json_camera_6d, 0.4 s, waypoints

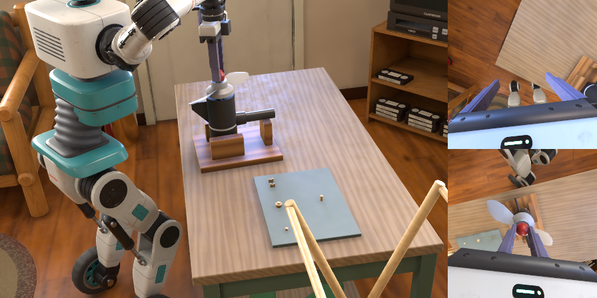R -16 -216 1616, 8 85 52, 26 -53 81, 33. L -118 -426 1946, 8 85 52, 67 34 -66, 128. Base. Camera 924, -8 -85 -52
{"right": {"position": [-0.016, -0.216, 1.616], "rotation": [-0.964, -0.070, 0.257, 0.255, -0.525, 0.812], "gripper": 0.033}, "left": {"position": [-0.118, -0.426, 1.946], "rotation": [0.736, -0.402, 0.545, 0.673, 0.341, -0.657], "gripper": 0.128}, "base": [0.000, 0.000, 0.000]}

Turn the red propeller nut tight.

{"right": {"position": [-0.016, -0.215, 1.617], "rotation": [-0.754, -0.293, 0.588, 0.653, -0.434, 0.620], "gripper": 0.027}, "left": {"position": [-0.118, -0.426, 1.946], "rotation": [0.736, -0.402, 0.545, 0.673, 0.341, -0.657], "gripper": 0.128}, "base": [0.000, 0.000, 0.000]}
